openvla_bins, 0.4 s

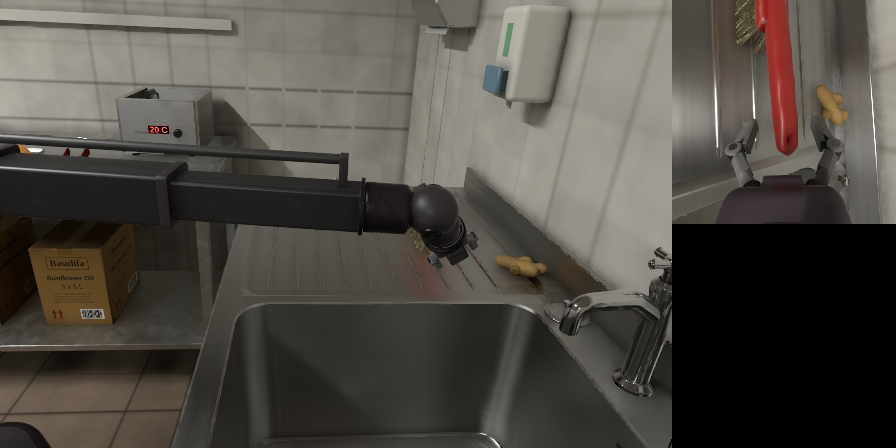R 213 55 826, 39 38 84, 85 -51 -16, 58. Camera 420, 4 -92 -40

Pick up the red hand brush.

126 117 152 127 128 128 198
